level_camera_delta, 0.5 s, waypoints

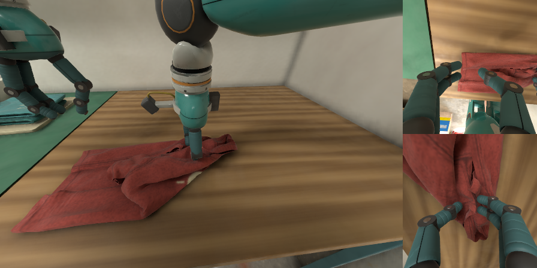R -17 213 230, -2 99 12, -15 -12 98, 26, tips 0 -22 146, 12 21 147, -12 21 147. L -268 120 245, 0 100 -1, 99 0 15, 30, tips 0 24 145, 12 -23 147, -12 -23 146. Base. Head 14 37. Camera 252, 0 61 80, 100 0 0

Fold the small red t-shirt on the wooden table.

R500502502500500500489t500505500i500494500m500494500 L500500500500500500501t500501500i500500500m500500500 B500500500 E500500
